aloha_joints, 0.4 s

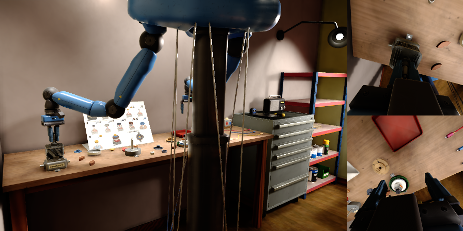R joints -8 37 73 0 -110 8, 635 -142 215, 0 0 -100, 0 -100 0, 94. L joints 75 24 85 0 -108 -48, 209 691 152, 0 0 -100, 46 -89 0, 18. Torso joints 825. Base. Camera -1098 384 464, 96 -23 -15, -23 -97 1
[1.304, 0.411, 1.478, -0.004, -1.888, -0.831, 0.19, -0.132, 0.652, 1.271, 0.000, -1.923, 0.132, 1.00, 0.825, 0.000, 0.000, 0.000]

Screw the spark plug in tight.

[1.304, 0.410, 1.478, -0.003, -1.885, -1.652, 0.00, -0.132, 0.652, 1.270, 0.000, -1.923, 0.132, 1.00, 0.825, 0.000, 0.000, 0.000]
